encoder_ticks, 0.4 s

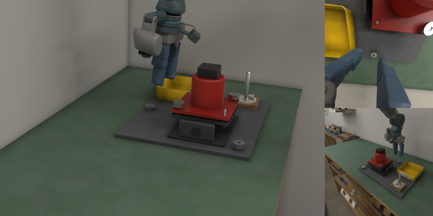R joints -8 52 74 1 48 1, 726 103 103, 11 3 -99, -11 99 2, 42. Torso joints 256. Camera 40 1086 488, 53 -77 -36, -82 -58 4
1955,2642,2885,2058,2589,2063,42,256

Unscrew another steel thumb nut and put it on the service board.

1930,2631,2904,1961,2512,2451,42,256
